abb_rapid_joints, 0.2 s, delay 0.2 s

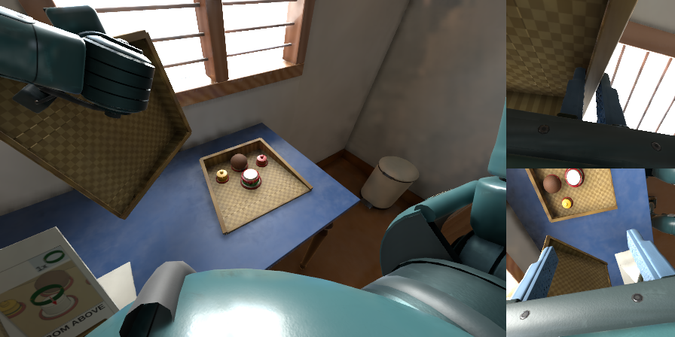R joints 147 12 -132 53 -32 108 113, 480 -151 531, -1 1 -100, -100 -9 0, 79. L joints 141 10 -127 112 -132 90 -146, 549 101 457, 94 35 -3, 2 3 100, 14. Torso joints 368. Base. Camera 105 -30 538, 66 -26 -71, -37 -93 0
T_ROB_R: MoveAbsJ [146.6,11.7,-132.0,52.6,-32.3,107.7,113.4], vmax, fine, tool0;
T_ROB_R: g_MoveTo 78.7;
T_ROB_L: MoveAbsJ [141.0,10.2,-127.4,112.3,-132.0,89.6,-145.9], vmax, fine, tool0;
T_ROB_L: g_MoveTo 13.6;
Set_torso [367.8];
Set_base [0.0,0.0,0.0];

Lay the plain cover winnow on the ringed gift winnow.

T_ROB_R: MoveAbsJ [146.7,11.7,-132.0,52.7,-32.3,107.6,113.5], vmax, fine, tool0;
T_ROB_L: MoveAbsJ [141.0,10.2,-127.4,112.4,-132.1,89.8,-145.8], vmax, fine, tool0;
T_ROB_L: g_MoveTo 0.3;
Set_base [29.5,-64.1,3.5];
